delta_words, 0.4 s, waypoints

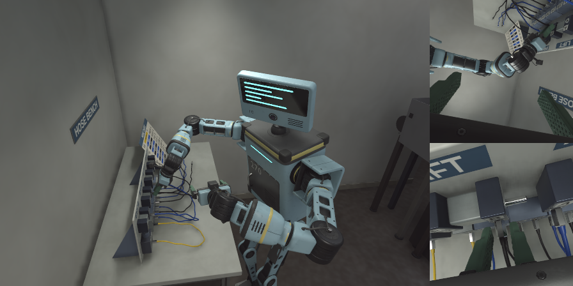R -305 887 1064, -50 86 -9, -15 1 99, 24. L -25 634 795, -28 33 90, -96 0 -29, 110. Base. Camera 1085, 0 49 87, 100 -1 0

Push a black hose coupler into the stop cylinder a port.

R right 10 up 16 away 5 cw 1 L right 0 tipaway 0 B500500500
